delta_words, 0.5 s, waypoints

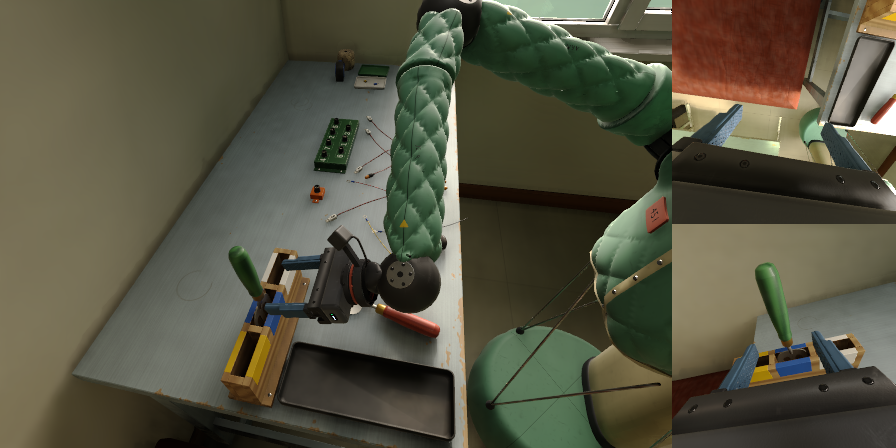R -110 487 305, -92 34 19, 21 1 98, 75. L -11 392 -56, 0 100 0, 28 0 96, 110. Camera 686, -3 74 67, 100 5 0

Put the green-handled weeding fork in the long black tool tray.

R left 50 down 20 away 11 tipaway 0 close 25 L right 0 tipaway 0
